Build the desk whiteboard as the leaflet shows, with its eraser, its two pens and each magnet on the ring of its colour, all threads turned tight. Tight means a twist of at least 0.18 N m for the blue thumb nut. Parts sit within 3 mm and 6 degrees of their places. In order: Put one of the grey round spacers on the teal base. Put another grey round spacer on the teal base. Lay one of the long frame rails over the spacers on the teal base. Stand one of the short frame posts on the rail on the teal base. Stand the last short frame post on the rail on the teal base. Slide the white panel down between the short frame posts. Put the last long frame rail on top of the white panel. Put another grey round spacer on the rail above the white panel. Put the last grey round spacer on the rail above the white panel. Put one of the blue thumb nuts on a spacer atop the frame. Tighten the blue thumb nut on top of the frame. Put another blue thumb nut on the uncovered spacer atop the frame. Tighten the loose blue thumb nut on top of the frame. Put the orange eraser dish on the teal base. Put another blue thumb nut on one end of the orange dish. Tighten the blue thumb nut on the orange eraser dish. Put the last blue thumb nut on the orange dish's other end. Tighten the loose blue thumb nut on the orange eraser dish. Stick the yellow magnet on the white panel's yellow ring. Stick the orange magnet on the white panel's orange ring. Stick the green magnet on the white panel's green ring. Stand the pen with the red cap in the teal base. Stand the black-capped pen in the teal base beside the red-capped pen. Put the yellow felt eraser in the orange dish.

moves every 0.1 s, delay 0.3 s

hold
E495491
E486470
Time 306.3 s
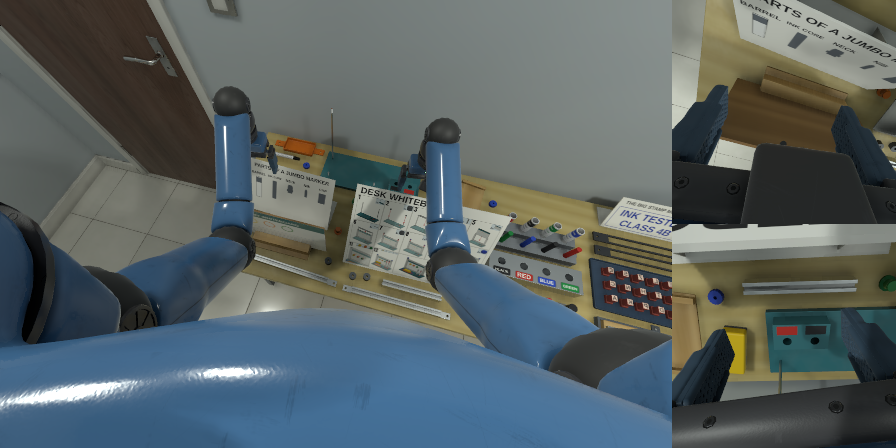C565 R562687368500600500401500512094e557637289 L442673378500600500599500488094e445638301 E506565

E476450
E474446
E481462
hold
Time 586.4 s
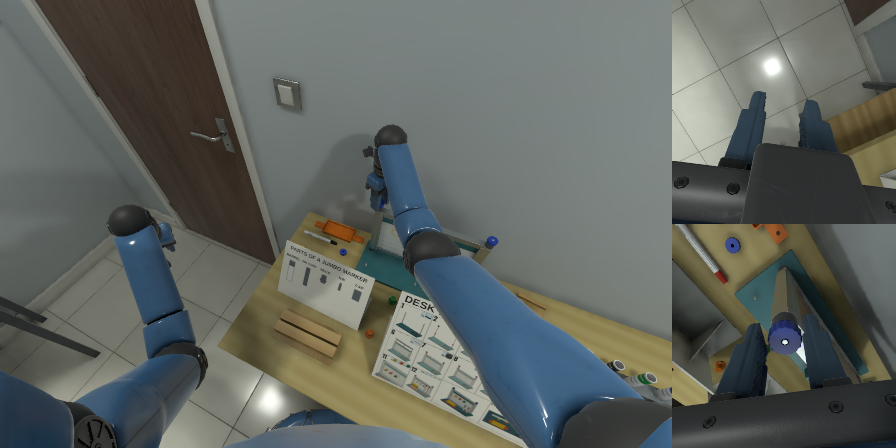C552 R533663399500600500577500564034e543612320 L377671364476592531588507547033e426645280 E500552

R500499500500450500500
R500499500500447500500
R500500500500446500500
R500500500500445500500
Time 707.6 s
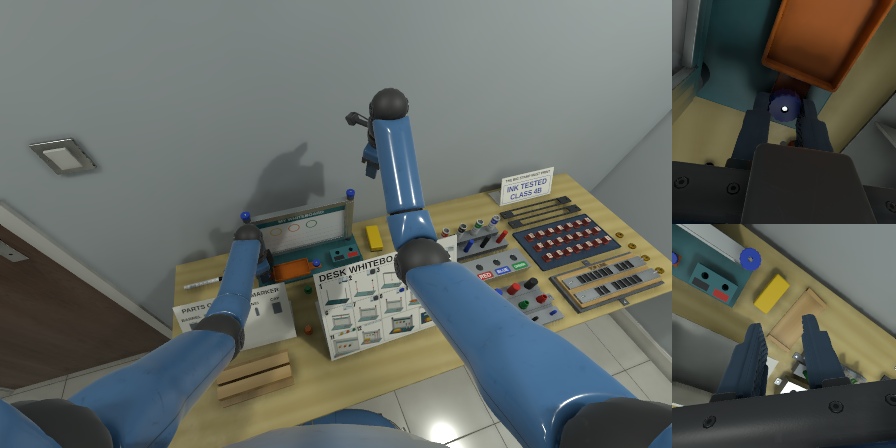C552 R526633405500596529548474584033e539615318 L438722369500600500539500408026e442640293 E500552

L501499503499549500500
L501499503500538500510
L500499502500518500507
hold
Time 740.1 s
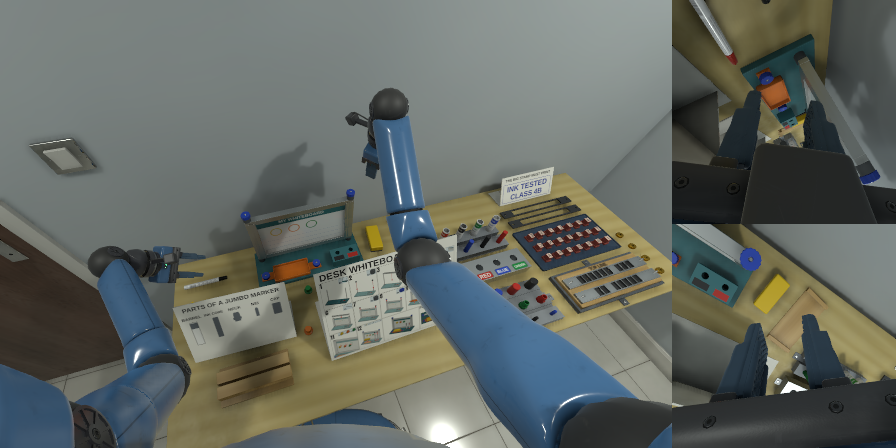C552 R526633405500596529548474584033e539615318 L398687360552575541503451587040e419645275 E500552

L485511489497484491500
L485513489496484491500
L486515487496485491500
L486516485496485491500
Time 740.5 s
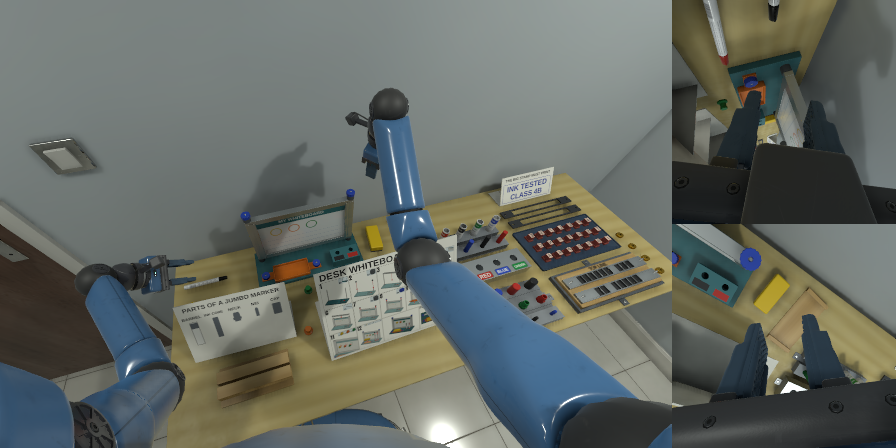C552 R526633405500596529548474584033e539615318 L392690357551570549478456587040e418646271 E500552

L488517484496484490500
L488518484496484490500
L489519482495485490500
L491520481495485491500
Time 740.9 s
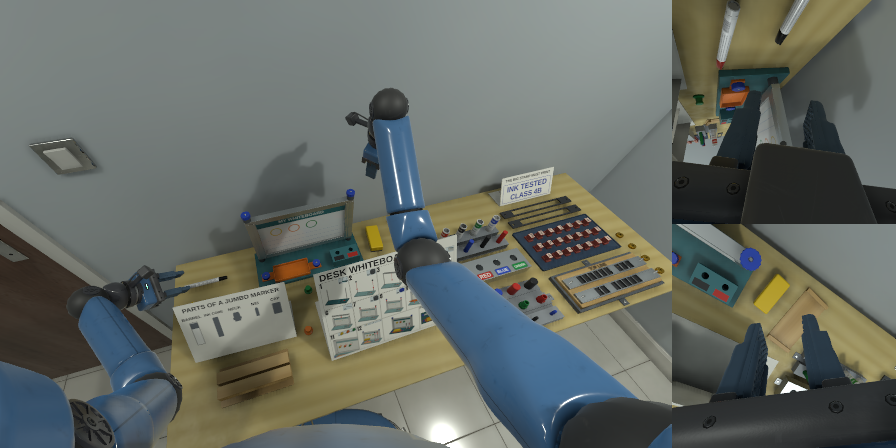C552 R526633405500596529548474584033e539615318 L384697351548566558449467580040e417647267 E500552

L492520481495485491500
L494519481495486491500
L495517483496488492500
L496514486497490494500
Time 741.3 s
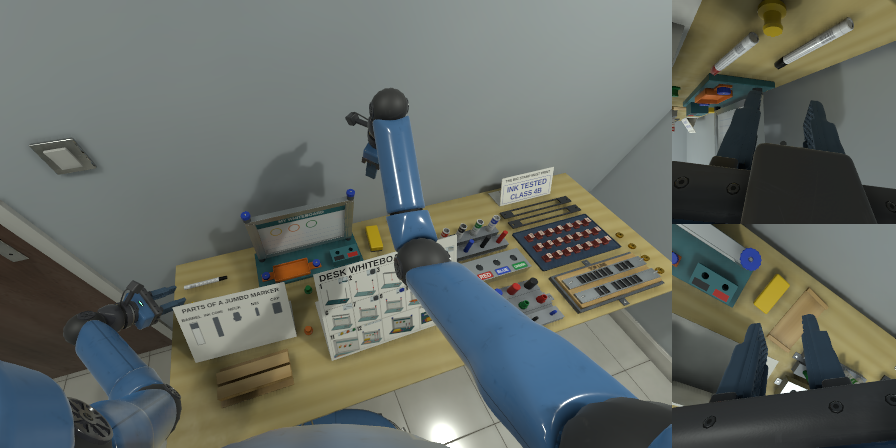C552 R526633405500596529548474584033e539615318 L379705344543563564427482566040e418648262 E500552

L497511489497492495500
L499509491498494496500
L500505495499497498500
hold
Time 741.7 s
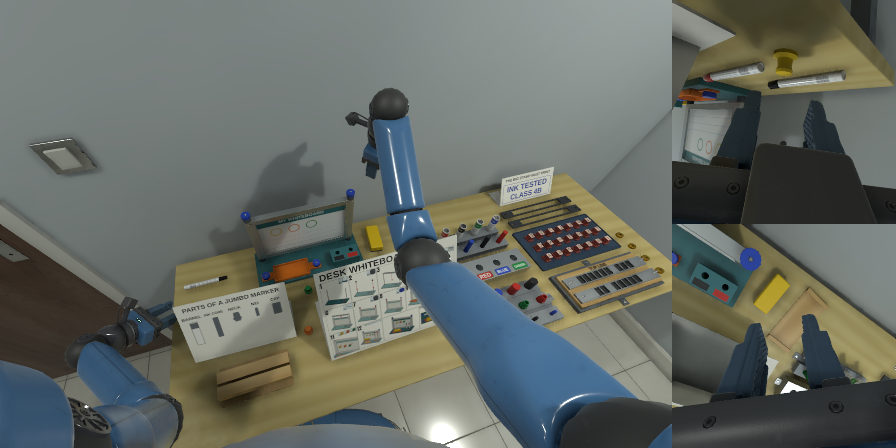C552 R526633405500596529548474584033e539615318 L377713336538562568415495552040e420650259 E500552

hold
hold
hold
L499499501
hold
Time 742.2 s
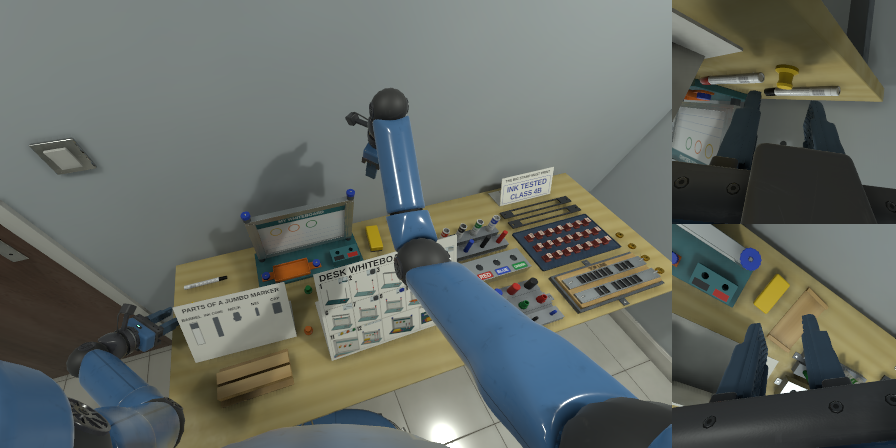C552 R526633405500596529548474584033e539615318 L377715334537562569412500547040e421650258 E500552

hold
hold
L506500511
L512501523
L514503526
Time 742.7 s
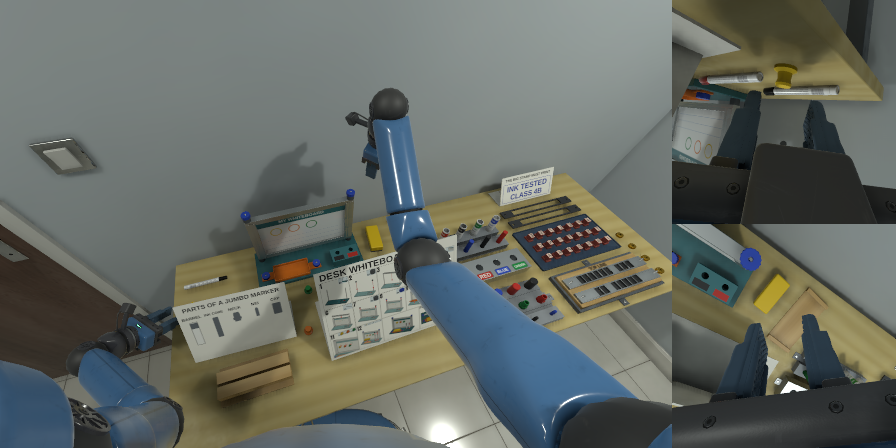C552 R526633405500596529548474584033e539615318 L376715334537562569412500547040e420650258 E500552

L513505523
L509509516
L505513510
L503515505
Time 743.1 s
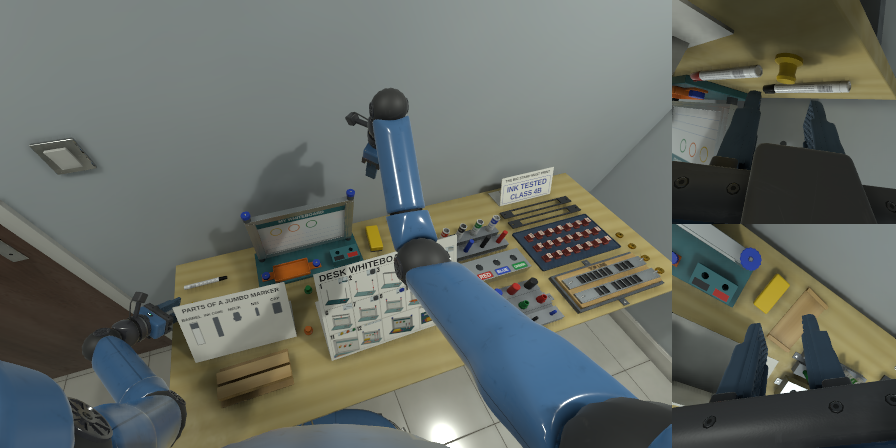C552 R526633405500596529548474584033e539615318 L381716343537562569412500547040e421650261 E500552

L501514501
L500508499
L499502500
hold
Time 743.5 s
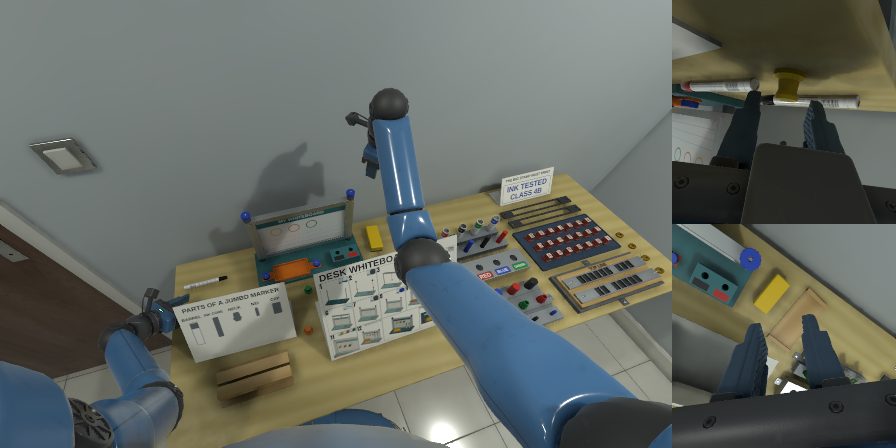C552 R526633405500596529548474584033e539615318 L384722347537562569412500547040e419648264 E500552

hold
L500500499500500500469
hold
hold
L500499500
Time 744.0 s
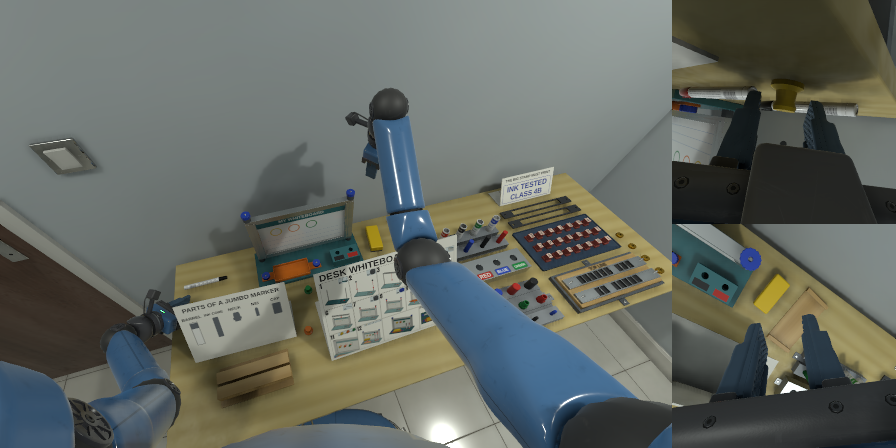C552 R526633405500596529548474584033e539615318 L383723347537562569412500547040e417648265 E500552

hold
hold
hold
hold
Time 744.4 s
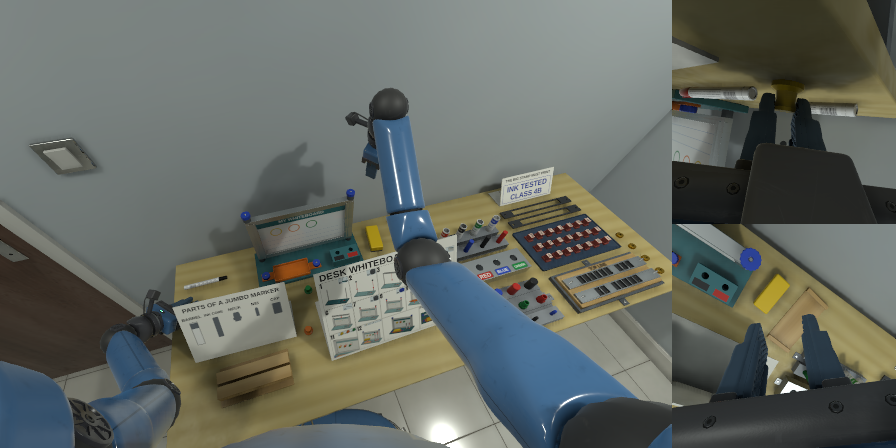C552 R526633405500596529548474584033e539615318 L383724347537562569412500547017e417648265 E500552

L500487500
L500475500
L497472502500500502500
L493473505501500504500
L485471512501502509500
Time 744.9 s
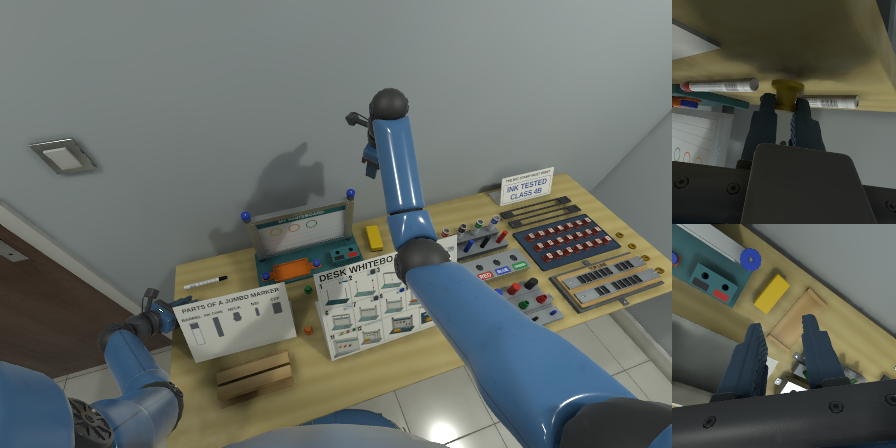C552 R526633405500596529548474584033e539615318 L383720347537562569412500547017e419648264 E500552

L479469519501503514500
L479469523501504516500
L484471524501505517500
L494476523500506517500
